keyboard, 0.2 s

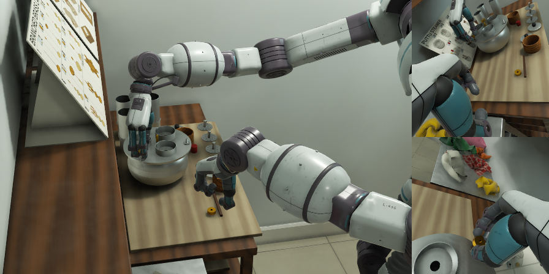R -186 1009 1586, 0 100 -4, -23 -4 -97, 17, tips 22 39 153, 33 77 154, 9 76 155. L 28 968 1276, 0 100 0, 66 0 -75, 18, tips 24 -32 133, 25 -85 135, 9 -55 93. Base. Camera 1174, 0 52 85, 100 -1 0

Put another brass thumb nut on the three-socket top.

R> d1 s1 x15
